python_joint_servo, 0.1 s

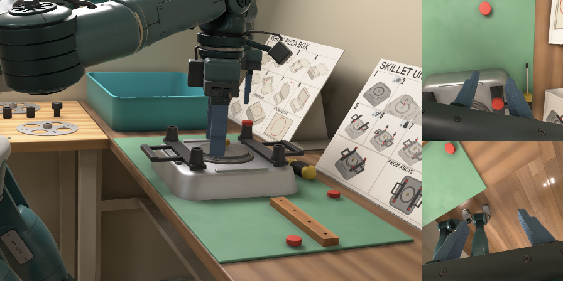R joints 77 66 -67 115 -90 102 -132, 399 -301 1006, -1 0 -100, 0 -100 0, 80. L joints 96 56 -102 92 -87 83 -59, 494 321 948, 0 0 -100, 100 -7 0, 42. Torso joints 400. Base. Camera 321 -1206 1241, 8 96 -25, 100 -6 6
right.servo_j([1.347, 1.160, -1.174, 2.015, -1.564, 1.785, -2.298])
right.gripper.move(0.080)
left.servo_j([1.681, 0.978, -1.783, 1.601, -1.517, 1.447, -1.024])
left.gripper.move(0.042)
torso.move(0.400)
base.move(0.000, 0.000, 0.000)

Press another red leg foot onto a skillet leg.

right.servo_j([1.345, 1.161, -1.175, 2.017, -1.567, 1.783, -2.298])
left.servo_j([1.692, 1.108, -1.809, 1.612, -1.526, 1.437, -1.028])
torso.move(0.401)
